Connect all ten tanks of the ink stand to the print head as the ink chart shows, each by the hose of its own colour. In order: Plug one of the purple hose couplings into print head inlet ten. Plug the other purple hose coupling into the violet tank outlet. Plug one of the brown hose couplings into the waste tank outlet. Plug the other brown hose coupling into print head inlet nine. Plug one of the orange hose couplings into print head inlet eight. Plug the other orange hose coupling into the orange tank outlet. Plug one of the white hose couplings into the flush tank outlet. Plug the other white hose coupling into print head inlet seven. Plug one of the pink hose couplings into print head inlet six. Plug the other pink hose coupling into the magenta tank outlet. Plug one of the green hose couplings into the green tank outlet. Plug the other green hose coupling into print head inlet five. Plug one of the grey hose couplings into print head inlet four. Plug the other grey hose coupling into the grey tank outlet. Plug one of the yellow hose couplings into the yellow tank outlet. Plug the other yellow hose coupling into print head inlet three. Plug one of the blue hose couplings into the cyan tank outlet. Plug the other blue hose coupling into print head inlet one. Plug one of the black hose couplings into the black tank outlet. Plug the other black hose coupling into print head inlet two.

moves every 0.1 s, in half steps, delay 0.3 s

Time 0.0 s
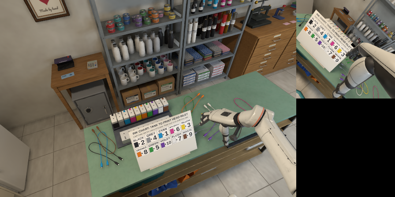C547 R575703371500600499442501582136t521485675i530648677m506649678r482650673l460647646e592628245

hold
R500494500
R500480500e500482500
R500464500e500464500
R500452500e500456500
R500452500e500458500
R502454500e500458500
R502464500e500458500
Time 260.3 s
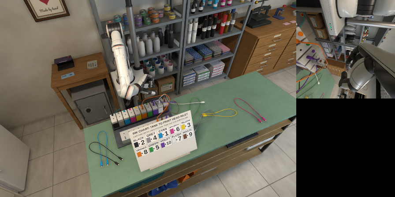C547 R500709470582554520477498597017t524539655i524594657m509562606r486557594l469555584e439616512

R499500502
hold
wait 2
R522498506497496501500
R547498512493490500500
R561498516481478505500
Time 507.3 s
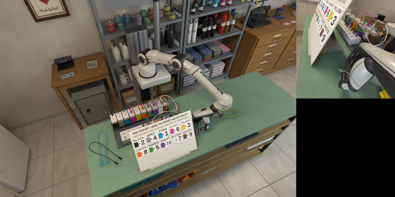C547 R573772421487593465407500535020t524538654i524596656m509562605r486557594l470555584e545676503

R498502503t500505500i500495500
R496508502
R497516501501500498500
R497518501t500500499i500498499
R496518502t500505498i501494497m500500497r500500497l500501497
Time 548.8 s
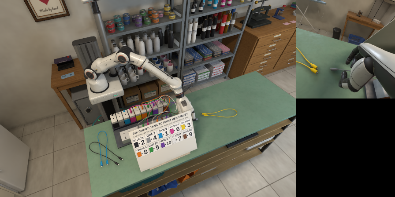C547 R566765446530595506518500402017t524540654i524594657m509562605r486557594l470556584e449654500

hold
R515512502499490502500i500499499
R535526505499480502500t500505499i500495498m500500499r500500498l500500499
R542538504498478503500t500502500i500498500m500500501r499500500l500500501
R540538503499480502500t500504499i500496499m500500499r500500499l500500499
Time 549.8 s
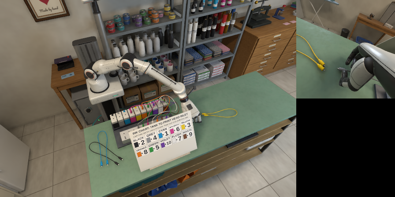C547 R575775447525596510535501406009t524545653i525589655m509562604r486557592l470556583e454667497

hold
hold
hold
hold
hold
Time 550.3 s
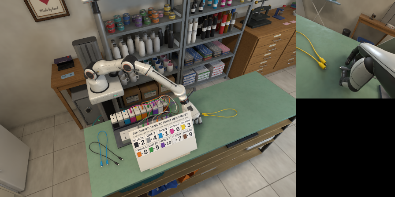C547 R577778446526596510536500407012t525543655i525590657m509562605r486557594l470556584e455670497

R498496503
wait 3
R497500501t500507500i501495500
R497502501
R497504501i500494500
Ri500494500
Ri500494500
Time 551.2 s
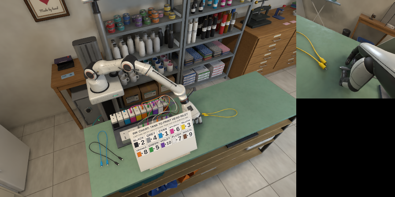C547 R577778447526596510536500407011t525544655i525590657m509562605r486557594l470556584e455670497

Rt500502500i501494500
Rt500503500i501494500
Rt500503498i501495497
Rt501512493i502488492m500500496r500500497l501500497
Rt503520488i504481486m500499495r500500496
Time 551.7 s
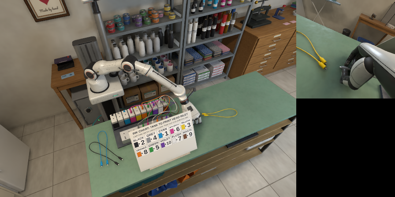C547 R577779447526596510536500407000t525550655i526581658m509562605r486557594l470556584e456670497

Rt503522488i504479487r500500496l501501496
Rt503523488i505479487m500500495r500500496l501501496
Rt502521489i504480488m500500495r500500496
Rt502517492i503484491r500501496l500501497
R496494502t501513494i502488494m500500496r500501496l500501497
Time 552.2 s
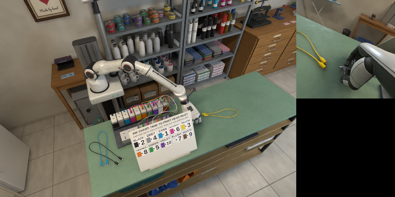C547 R577779447526596510536500407000t525551654i526579656m509561601r486557590l470556581e456670497

R495480504t501510495i502490495m500500496r500501496l500501497
R496462507m500500496r499501496l500501497
R494440510t501511494i502489494m500501496r499501496l500501497
R487424513t501512494l500501497
R482402517503500499500t502514493i503486493m500502498r500502498l500501498
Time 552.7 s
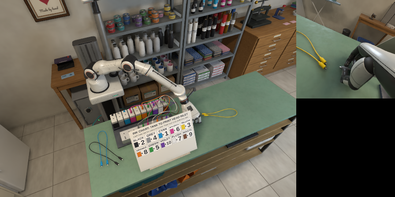C547 R576778447526596510536500407000t524551654i526579656m509561594r486558584l470558576e455669497

R478392521504504498500t502517492i503484492m500502498
R471386524508512495500t502519491i503482490r500502499
R464386527514520497500t503521489i503480488
R457388528519526495500t503523487i504478486
R452388529520528494500t503524487
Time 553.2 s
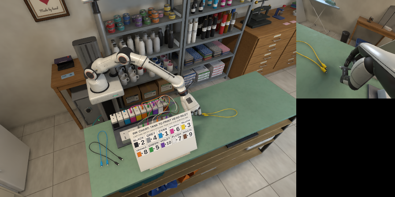C547 R574756451528595510535500406000t524551654i527578657m509563590r486560580l469559572e448653501

R443394528525532494500t504525487i504477486
R433398525528534496500i504477486
R421406518530538497500
R412412514533542497500
R406426508536544499500
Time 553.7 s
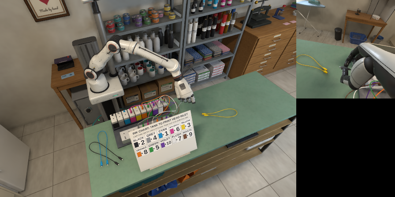C547 R563726458538591517511514402000t524552655i527579657m509564589r486561579l469560572e434634506

R405436503537542501500
R402452499536542503500
R402464496535542505500
R401476493535542508500
R403484490537542509500
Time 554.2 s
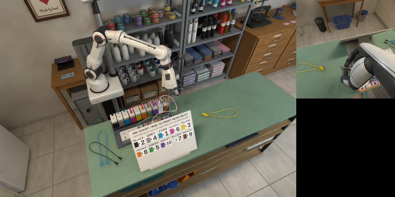C547 R541704461551582525475542413000t524552655i526579657m509564589r486561579l469560572e415620509

R407494488537542509500
R410500487537542509500
R412506486536542510500
R412510486536542510500
R415512486536542510500
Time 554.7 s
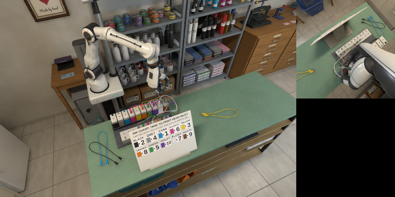C547 R516698459559576528444563446000t524552655i526579657m509564589r486561579l469560572e401615509

R418512485536542510500
R420514486536542510500
R418514485536542510500
R420512486536542510500
R420510486535542508500
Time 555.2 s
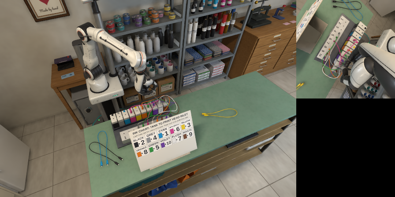C547 R494700455565571527427568494000t524552655i526579657m509564589r486561579l469560572e394613508

R418512488535544508500
R418512488535542508500
R423512488536542506500
R421514487537542504500
R421514487536542503500
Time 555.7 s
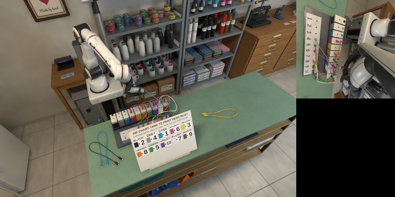C547 R473703451570568522431557545000t524552655i526579657m509564589r486561579l469560572e389613505

R420514489536542503500
R420518489536542503500
R423522488536542503500
R426530487537540501500
R432540489535536500500
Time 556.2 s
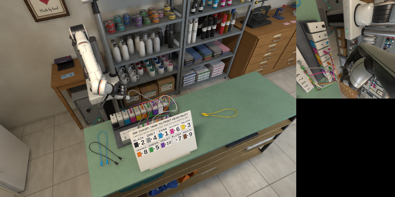C547 R453706447575564514456533583000t524552655i526579657m509564589r486561579l469560572e384613502

R444556492526526500500
R461566495516514500500
R479564496
R493550500
R499528502
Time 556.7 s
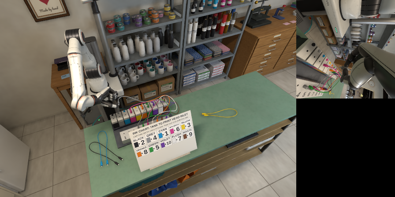C547 R434716444579561507488503599000t524552655i526579657m509564589r486561579l469560572e379615493

R499508502499502502500
hold
Rt504521488i504480488r499501499
Rt503517491i503484491m500501498r499502498l500501498
R499500502t503512493i502488494
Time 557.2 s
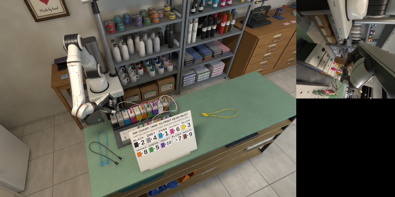C547 R432727443579561508490500600000t524552655i526579657m509564589r486561579l469560572e379618485

R501512503502500497500t502512494i502489495m500500499r500501499l500500499
R501528503504500493500m500499501l501499501
R499540502508500491500
R500546500509502489500t502513493i502488493r500499501
R500548500509502489500m500500501
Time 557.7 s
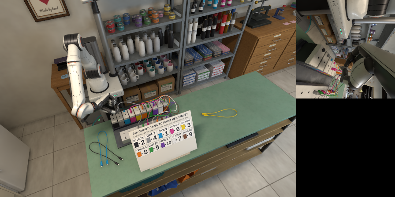C547 R432728443579561508491500600000t525552655i526579657m509565587r485562578l468560570e379618485

R501546503505502491500t502515492i503486492
R500534504503502495500t502517491i503484491l501500501
R498524503t503520490i504482490
R497516501500500500500t503522488i504480488
R499512502
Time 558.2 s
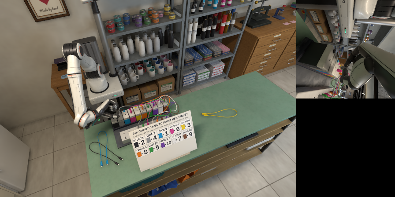C547 R433740443584553511491493599000t525552655i526579657m509564588r486561579l469559571e379626471

R499508502
R499506502t503520489i503481489
R497502501t502516492i502485492m500501499r500501498l500501499
R496502500t502513493i501488493
R494502499t502516492i501485492r500500499
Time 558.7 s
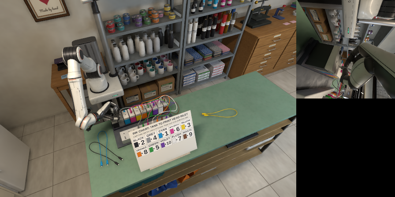C547 R433745444585552512491492599000t525552655i527579657m509564589r486561579l469559572e379629468

R493502500t503518490i503483490m500499501l501499501
R490502501t504520489i504481489
R488502500t504523487i504479487r499500501
R487502499t505525486i505477486
R487502499
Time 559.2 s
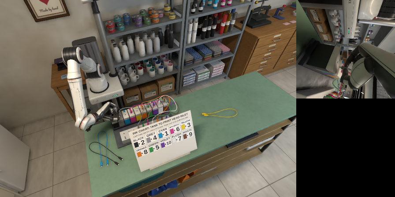C547 R432745443585552511491492599000t524552655i526579657m509565588r486561578l468560571e379629467

R491502499
R497504501i505477485
hold
hold
hold
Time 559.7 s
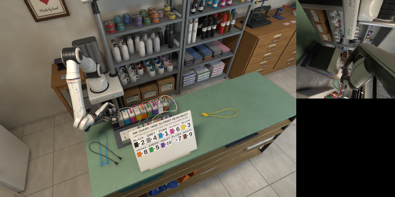C547 R430746443585552511491492599000t524552655i526579658m509564589r485561579l469559572e378629467

R499504502
R499506502
R499510502
R499510502
R499512502
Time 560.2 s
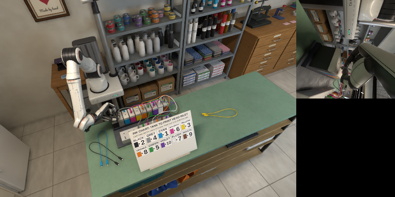C547 R430746443585552511491492599000t524552655i526579658m509564589r485561579l469559572e378630467

R499514502
R500514500
R500512500
hold
Rt505523487i505475484
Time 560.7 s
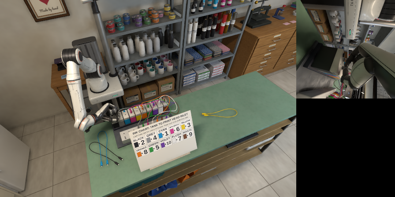C547 R430748443585552511491492599000t523553655i526579658m509564589r485561579l469559572e378630466

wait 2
R500504500t502512494i502487493
R499498502t501500500i499500500
R497494501t500499500i499501500
R496490500t500498500i500502500
R489482498t500498500i500502500
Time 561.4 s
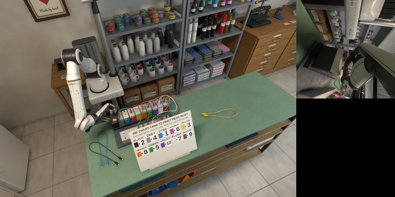C547 R430748443585552511492492599000t522553655i526579658m509564589r485561579l469559572e378631465

R484472500t500497500i500502500
R481458500t501492500i499509499m500499506r500497504l501498505
R483446501t501488501i499512498m500499508r500498504
R486426501t501491500m500499508r501497509l501497508
R488408500m500500509r500500506l500499505
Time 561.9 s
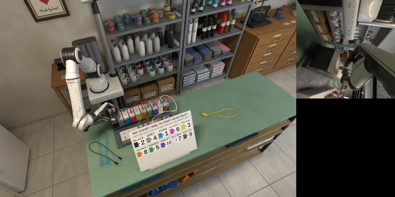C547 R428744442585552511491493599002t523550655i526582658m509564589r485561579l469559572e377629468

R490396501m500500508r500499504l500500504
R493394500m500499507r500500503l501500502
R496412502r500500503l501500502
R499438502t500501500r500500503l501500502
R502466501r500500503l500500502
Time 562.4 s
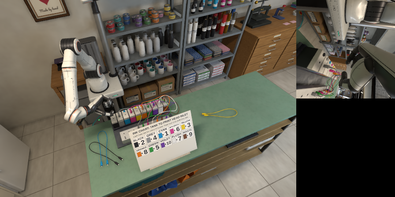C547 R424723442585552511492493599018t524539655i524594656m509562602r486558589l469556581e375620481

Ri500499500r500499502
Rr500499502l501499501
Rl501499501
hold
hold
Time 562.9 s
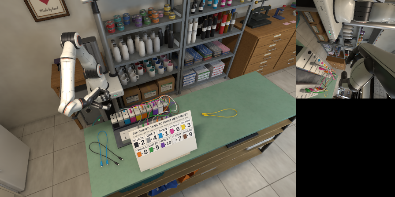C547 R423709442585552511492493599017t524540655i524594656m509561605r486558593l469556584e375617489

R499500502
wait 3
B500503500
B500508500
B500514500
R503500502 B500519500
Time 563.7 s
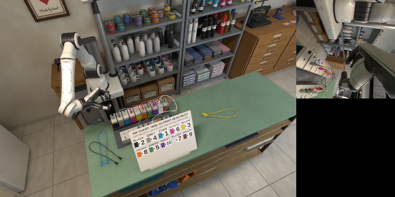C547 R424709442585552512491492599016t524540655i525593656m509561605r486557594l470555585e375617488

B500524500
B500529500
B500535500
B500540500
B501544500
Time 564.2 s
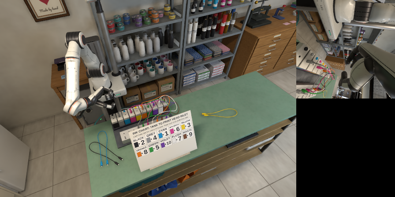C547 R431709445585552512491492599016t524540655i525593656m509561605r486557594l470555585e383617491

B501548501
B500552501
B500557500
B500561500
B500563500
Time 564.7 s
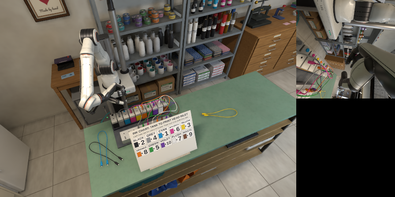C547 R452709452585552512491492599016t524540655i525593656m509561605r486557594l470555585e404617498

B500566500
B501569501
B501571501
B500572500
B500574500
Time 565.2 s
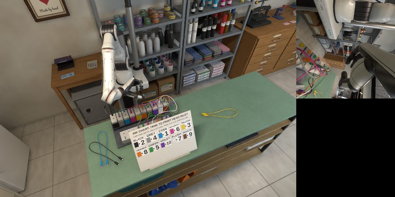C547 R483709464585552512491492599016t524540655i525593656m509561605r486557594l470555585e434617510

B500573501
B500575501
B500574500
B501574500
B501574500
